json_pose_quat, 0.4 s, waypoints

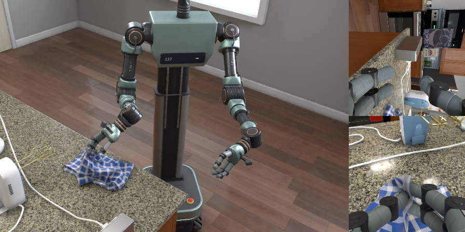R 515 -457 1041, 36 -76 -53, -89 -46 5, 0, tips 0 -7 146, 12 7 147, -12 5 146. L 727 39 1076, 53 -81 -24, 10 -22 97, 28, tips 0 23 145, 12 -22 146, -12 -22 146. Camera 1742 -362 2061, -81 17 -56, 17 98 6
{"right": {"position": [0.515, -0.457, 1.041], "rotation": [0.269, 0.753, -0.446, 0.402], "gripper": 0.000, "thumb": [0.000, -0.007, 0.146], "index": [0.012, 0.007, 0.147], "middle": [-0.012, 0.005, 0.146]}, "left": {"position": [0.727, 0.039, 1.076], "rotation": [0.588, 0.759, 0.211, 0.186], "gripper": 0.028, "thumb": [0.000, 0.023, 0.145], "index": [0.012, -0.022, 0.146], "middle": [-0.012, -0.022, 0.146]}}

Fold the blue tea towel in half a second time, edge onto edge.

{"right": {"position": [0.479, -0.468, 1.015], "rotation": [0.271, 0.752, -0.448, 0.401], "thumb": [0.000, 0.005, 0.140], "index": [0.012, -0.004, 0.143], "middle": [-0.012, -0.004, 0.142]}, "left": {"position": [0.726, 0.039, 1.076], "index": [0.012, -0.023, 0.146], "middle": [-0.012, -0.023, 0.146]}}
